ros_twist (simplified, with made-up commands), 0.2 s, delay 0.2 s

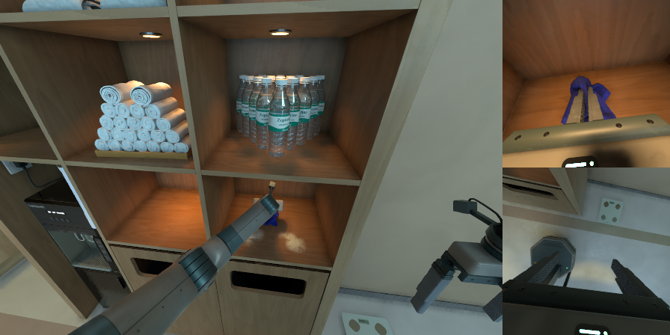R 382 -385 1074, 0 0 -100, 0 -100 0, 128. L 913 -3 876, 79 -2 -61, -3 -100 -1, 8. Base. Head 6 29. Camera 144 7 1508, 87 9 -48, 10 -99 0

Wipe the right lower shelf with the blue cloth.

right_twist: {linear: {x: 0.000, y: 0.000, z: 0.000}, angular: {x: 0.00, y: 0.00, z: 0.00}}
right_gripper: {position: 0.128}
left_twist: {linear: {x: -0.004, y: -0.224, z: -0.003}, angular: {x: 0.03, y: 0.01, z: -0.45}}
left_gripper: {position: 0.004}
cmd_vel: {linear: {x: 0.000, y: 0.000}, angular: {z: 0.00}}
head: {pan: 0.00, tilt: 0.00}
